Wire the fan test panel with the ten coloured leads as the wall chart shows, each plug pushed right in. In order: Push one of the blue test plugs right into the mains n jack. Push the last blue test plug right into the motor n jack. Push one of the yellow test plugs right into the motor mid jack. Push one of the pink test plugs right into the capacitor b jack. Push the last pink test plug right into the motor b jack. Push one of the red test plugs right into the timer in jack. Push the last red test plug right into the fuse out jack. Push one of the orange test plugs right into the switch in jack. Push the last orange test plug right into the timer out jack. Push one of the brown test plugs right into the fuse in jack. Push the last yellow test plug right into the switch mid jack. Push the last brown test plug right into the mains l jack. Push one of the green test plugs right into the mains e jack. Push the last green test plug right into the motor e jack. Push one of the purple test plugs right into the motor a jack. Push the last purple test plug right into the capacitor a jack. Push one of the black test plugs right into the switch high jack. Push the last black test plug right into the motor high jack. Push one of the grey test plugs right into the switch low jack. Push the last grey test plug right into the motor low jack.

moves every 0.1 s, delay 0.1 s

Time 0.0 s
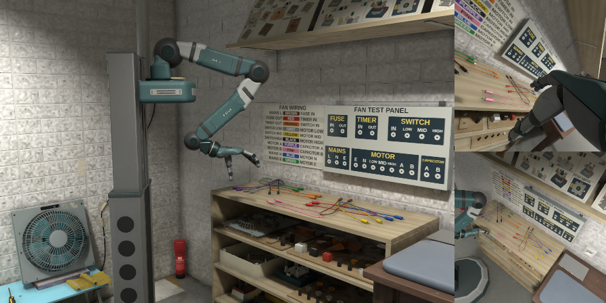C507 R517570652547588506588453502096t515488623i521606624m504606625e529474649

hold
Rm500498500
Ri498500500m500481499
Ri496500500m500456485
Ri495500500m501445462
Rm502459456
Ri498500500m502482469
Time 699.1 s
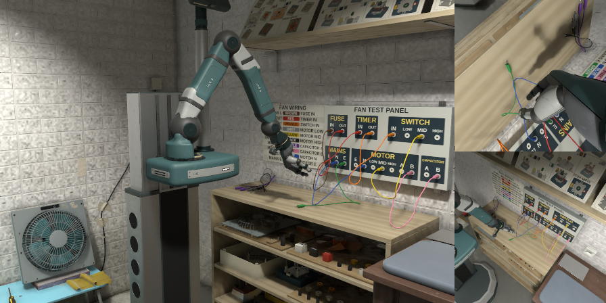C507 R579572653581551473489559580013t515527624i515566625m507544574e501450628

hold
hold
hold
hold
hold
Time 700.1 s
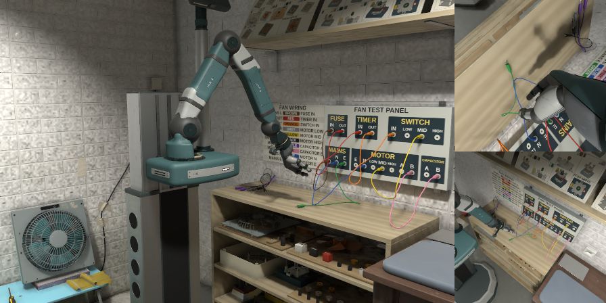C507 R579572653581551473489559580013t515527624i515566625m507544574e501450628

hold
hold
R499502501502503501500
R498503501505506503500
R498504502507510505500
R497505503508512506500
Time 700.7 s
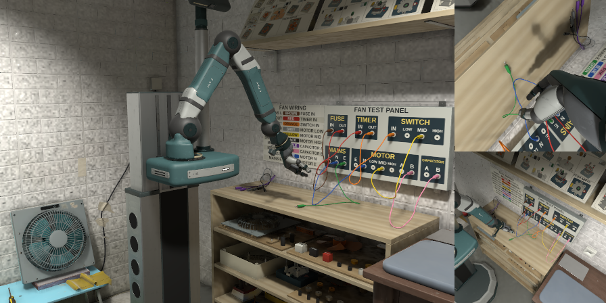C507 R579573653579554471492557582013t515527624i515566625m507544574e501450628

R496506503509513507500
R496507503509514507500
R497507503509514507500
R497507503509515507500
R497506503509515506500
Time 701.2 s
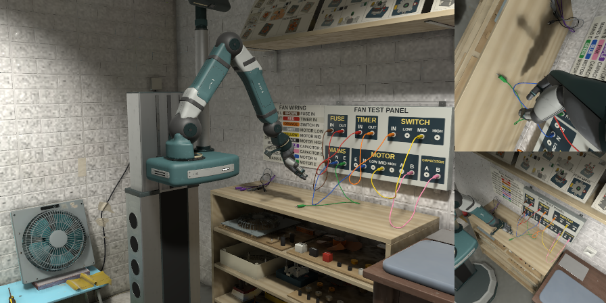C507 R577577654563568463507542590013t515527624i515566625m507544574e503451629

R496506502509515506500
R496506502509515506500
R497507503509515507500
R497507503508515507500
R497507502508515506500
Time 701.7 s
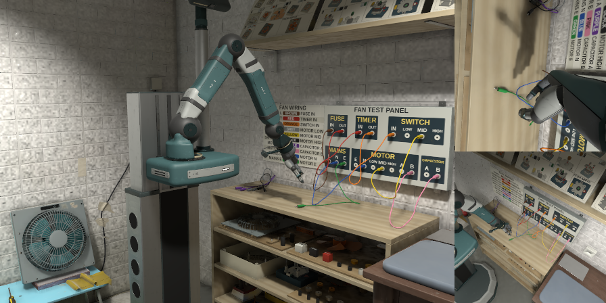C507 R574581656543582461529529591013t515527624i515566625m507544574e505453630

R497506501508515506500
R497506502508516506500
R497507502508516506500
R497507501508516506500
R497507501508516506500
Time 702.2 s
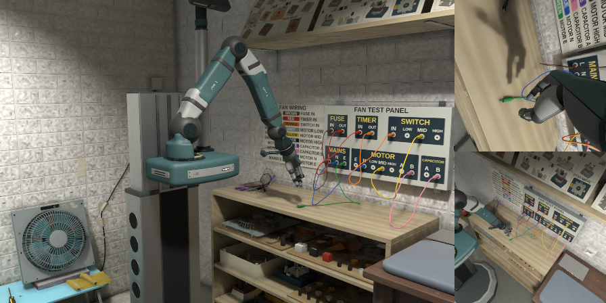C507 R572585657521591465552520583013t515527624i515566625m507544574e508454631

R497507501507515506500
R497508501507515505500
R497508501507516505500
R497509501507516505500
R497511501507516505500
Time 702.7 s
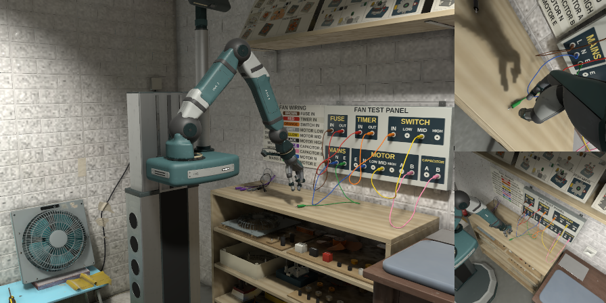C507 R570590658502597475573516567013t515527624i515566625m507544574e511456632

R498515500506515505500
R499519500505513504500
R499520500504509503500
R499518500503506502500
R499511500
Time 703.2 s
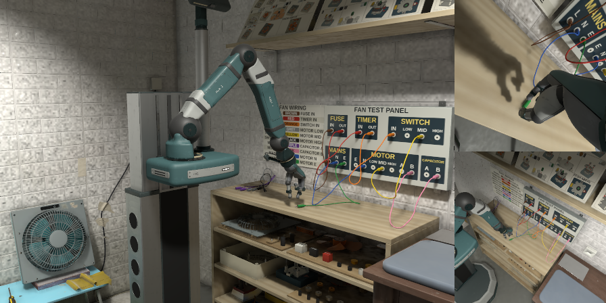C507 R568598658489598486586517548013t515527624i515566625m507544574e517462634

hold
R500500500500500500500
hold
R500501500
R500506500
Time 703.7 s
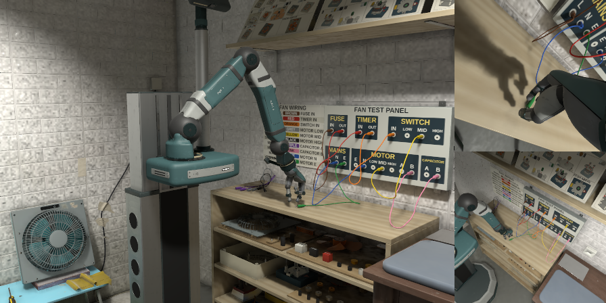C507 R568601659487598488587517546013t515527624i515566625m507544574e519464635

R500511499
R502510495500501500500
R504506490500503500500
R505503487500504500500
R506501485500504500500
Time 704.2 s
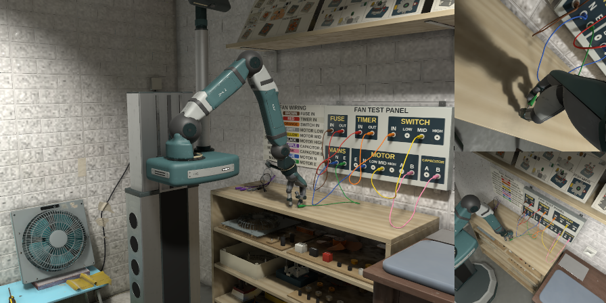C507 R569605656487598488588517543013t515527624i515566625m507544574e522467635

R507500485500504500500
R508500485500504500500i500501501
R509500485500503500500
R509500486500503500500
R509500486500504500500i499501500
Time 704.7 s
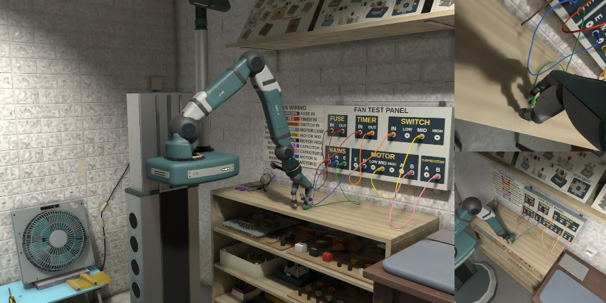C507 R573605648486598489591517537013t515527624i516566625m507544574e523467630

R510500486500504500500
R511501487500503500500i499502500
R512501488500503500500
R512500488500503500500
R512500488500503500500
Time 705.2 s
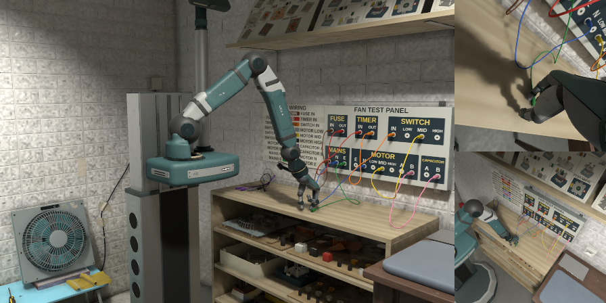C507 R579605642485598490594517531013t515527624i515566625m507544574e525468627

R512500488500503500500
R512500488500503500500
R513500489500503500500
R513500491
R514501491500502500500
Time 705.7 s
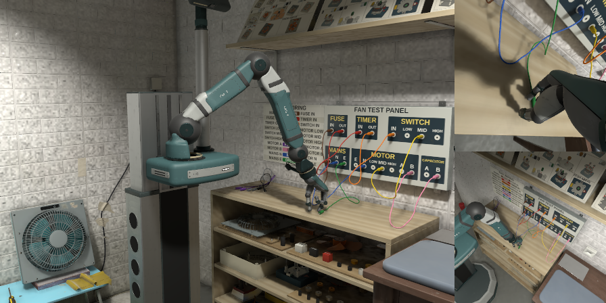C507 R586605636485598491595517526013t515527624i515567625m507544574e528470623

R514500491500502499500
R511497492500502500500
R509493494500502500500
R505489497i501500500
R501487499i500499500
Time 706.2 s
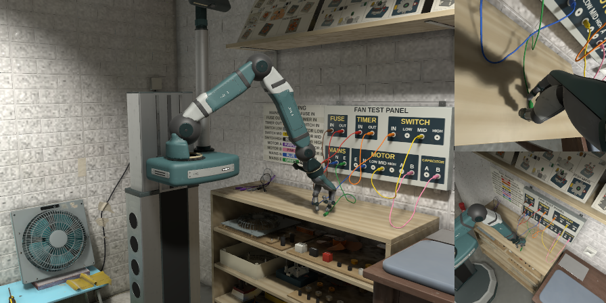C507 R591604633485598492596517522013t515527624i515567625m507544574e529471621

R500491500
hold
hold
hold
hold
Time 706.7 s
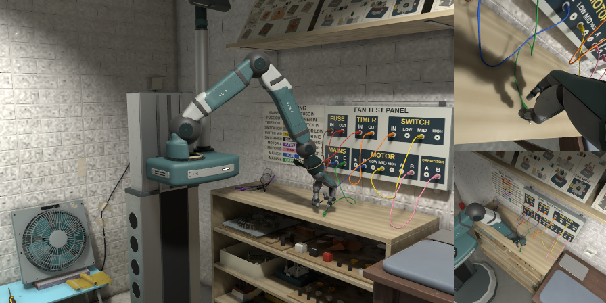C507 R592601633485598492596517522013t515527624i515566625m507544574e527469621

hold
R501500497502504499500
R502499495504508498500
R503499493505511496500
R504499491507513495500
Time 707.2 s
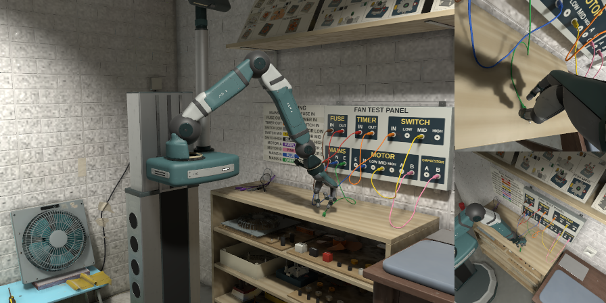C507 R592600632486599496598514515013t515527624i515566625m507544574e527468620

R505499490508515495500
R505499490509516495500
R505499489509516495500
R504499489509515495500
R504500490509514495500
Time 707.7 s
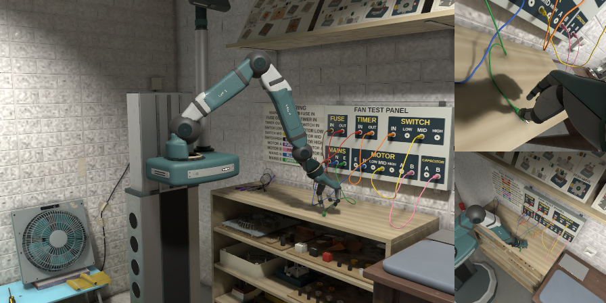C507 R595600627497599515599504488013t515527624i515566625m507544574e528469617

R504500491508513495500
R503500493506510496500
R502500495505507497500
R501500497
hold
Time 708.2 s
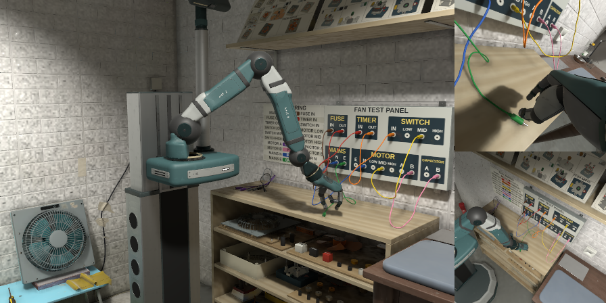C507 R598600624508596526595500470013t515527624i515566625m507544574e529470614

hold
hold
R490505502499498500500
R482511505498496501500
R485516505
R492517503499498500500
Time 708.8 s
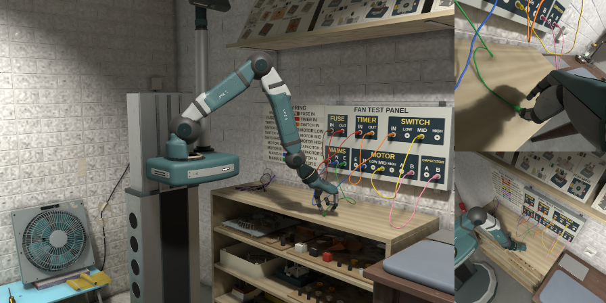C507 R593603625507597525596500473013t515527624i515566625m507544574e529470615

R497511501
hold
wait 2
Rt500504500i501495500
hold
Ri501494500
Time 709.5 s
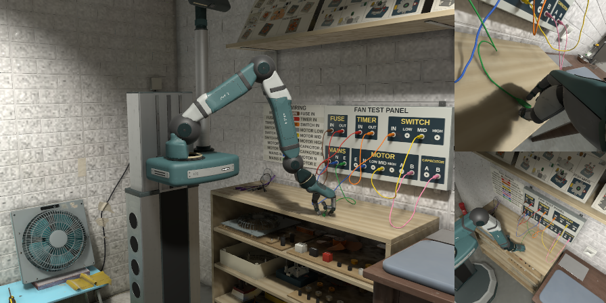C507 R592606626507597524597500474012t515528624i515566626m507544574e531473615

Rt500505500i500495500
Ri500495500
Rt500506500i500494500
Rt500507500i501494500
Ri501494500
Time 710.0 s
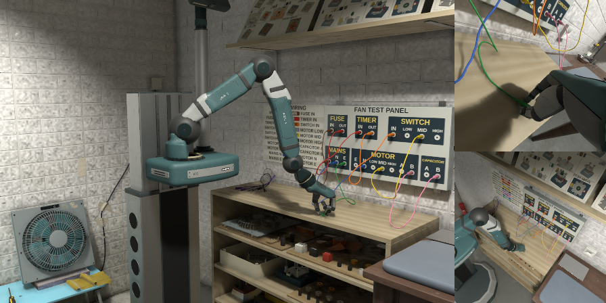C507 R591606626506597524597500474005t515530625i516557626m507544574e531473615

Rt500504499i501497499
Rt500508497i501494497m500500499
Rt500512496i501490496m500500497
hold
R502502500498497500500m500500497
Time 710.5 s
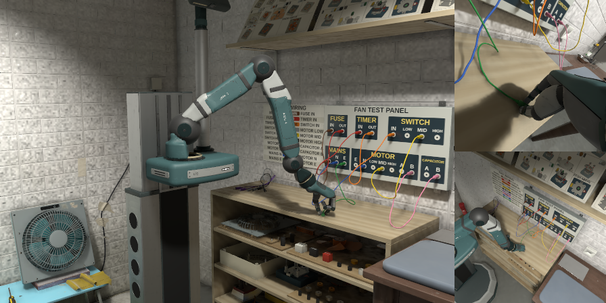C507 R591606626506597524597500474002t515532625i516554625m507544573e531473615

R504501501493491501500t501512497m500500497
R506501501490487502500m500500497
R507501501490486501500m500500497
R506501501490486501500
R506502502489485500500m500500497
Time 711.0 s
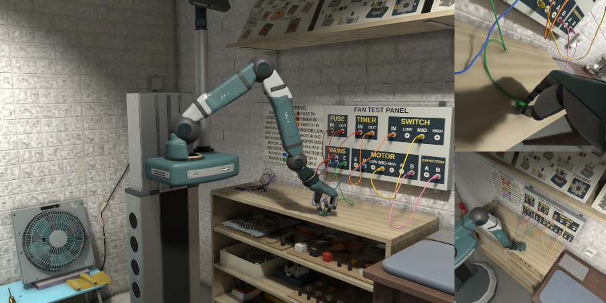C507 R593606626501599513600500490001t516532625i516553625m507544569e531473616

R505502502489485499500
R505502502489485499500i501492497m500500497
R505502502489485499500
R505502501490485498500m500500497
R505502501490485497500
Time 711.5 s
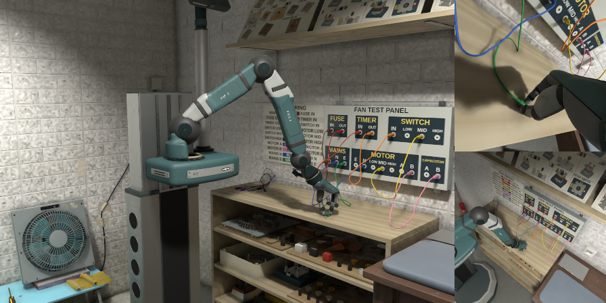C507 R595606626501600493598500518002t516532625i516553625m507544565e531473618

R505502501490485496500
R504502501490485496500
R504502501490486495500
R503502502490486494500
R503502502490486494500
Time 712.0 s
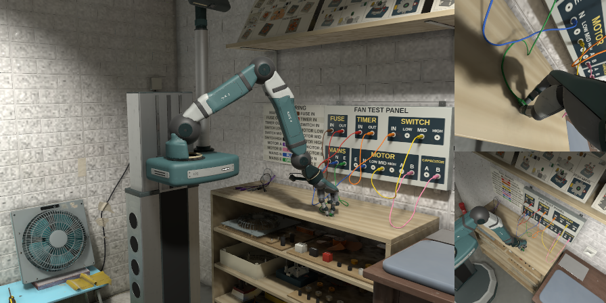C507 R598606627512596476590500544001t516532625i516554625m507544563e532474619

R503502501489486493500
R503503501489487493500
R503503501490488492500
R502503501490488491500
R502503501490488490500
